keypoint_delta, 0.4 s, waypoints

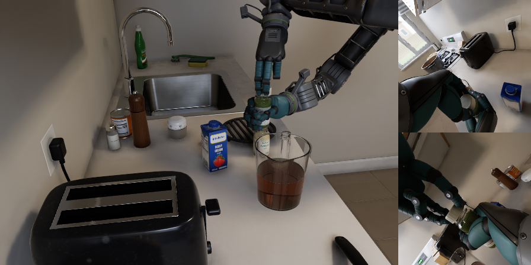R 128 352 753, -24 -1 -97, -97 -1 24, 0, tips 15 42 121, 21 50 124, 5 47 122, -12 45 120. L 144 291 801, -1 100 0, 24 0 97, 32, tips 16 -23 125, 24 -70 126, 7 -70 126, -10 -43 56. Camera 525, -2 45 89, 100 5 0

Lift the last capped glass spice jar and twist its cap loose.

R498499500500501500500501500t505522491i498480489m500497498r500498499 L497502499505500506500501498t500502500i500498500m500498500r500500500
